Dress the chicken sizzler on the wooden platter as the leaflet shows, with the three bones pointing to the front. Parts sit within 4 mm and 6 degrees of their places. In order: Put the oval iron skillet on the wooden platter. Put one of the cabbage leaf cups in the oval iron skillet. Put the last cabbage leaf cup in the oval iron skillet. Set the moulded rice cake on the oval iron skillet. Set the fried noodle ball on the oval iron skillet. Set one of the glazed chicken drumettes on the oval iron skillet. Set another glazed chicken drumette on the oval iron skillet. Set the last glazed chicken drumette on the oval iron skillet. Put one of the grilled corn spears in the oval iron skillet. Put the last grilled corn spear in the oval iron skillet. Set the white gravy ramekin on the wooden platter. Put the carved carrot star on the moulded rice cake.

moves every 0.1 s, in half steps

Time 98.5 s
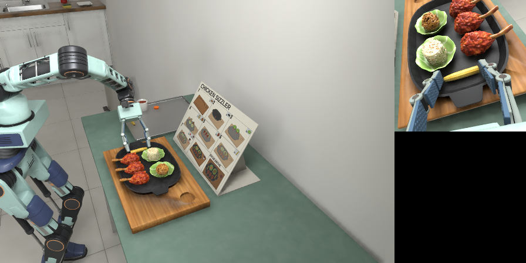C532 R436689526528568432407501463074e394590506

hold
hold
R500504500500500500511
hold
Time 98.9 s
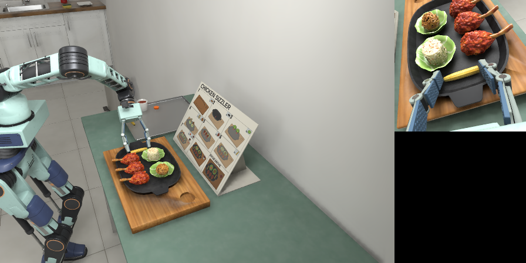C532 R436689526528567431407501463077e395591506

hold
hold
hold
hold
R496482511502502500500
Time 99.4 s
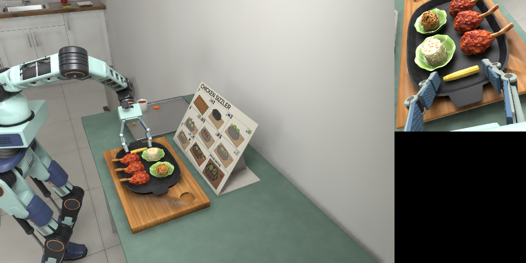C532 R436689526528567432407501463086e395591506

R490466524502506502500
R485460548502520502500
R483464570502536502500e508480582
R480474585504548501500e508482604
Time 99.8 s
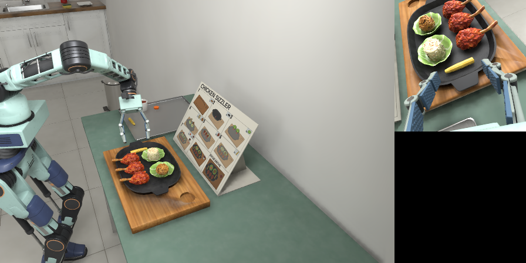C532 R433683534520569430404501473086e395587515

R479482590506552501500e505494599
R480490585506552501500e503504591
R480494585506552499500e502510583
R480498585507552497500e499512578
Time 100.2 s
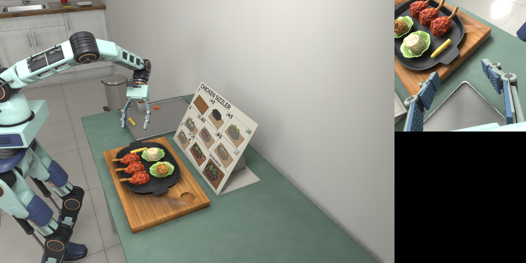C532 R428679555489573432401501517086e396587536

R482498585507552497500
R482502585507552497500
R479506583506552497500
R479508583506552497500
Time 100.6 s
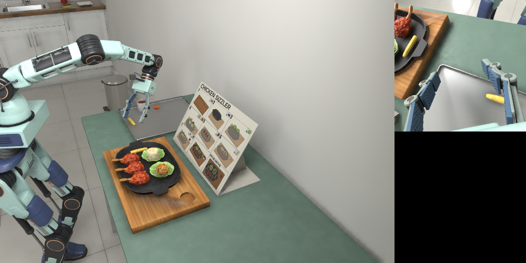C532 R423679574466576445416501554086e396594549

R481512583507552497500
R483516579505548495500
R485520568503542495500
R489524549504530497500
